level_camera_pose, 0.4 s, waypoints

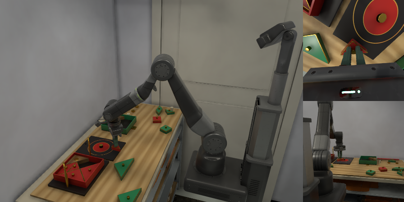R -199 816 1157, 0 100 0, -39 0 92, 11. Base. Camera 896, 0 43 90, 100 0 0
R450704539500600500461500592011 B500500500

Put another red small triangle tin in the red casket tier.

R440667528500600500432500573000
